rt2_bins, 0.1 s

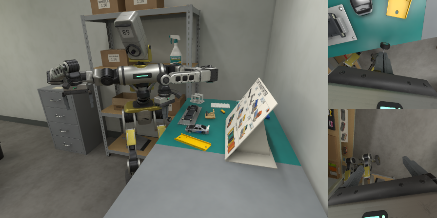R 303 -354 968, 0 0 -100, 0 -100 0, 110. L 377 87 884, 0 0 -100, 57 -82 0, 1. Base. Camera 1290 -82 1294, -92 16 -37, 19 98 -4

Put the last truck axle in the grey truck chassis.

0 128 128 128 128 128 128 0 128 128 128 128 128 128 255 128 128 140
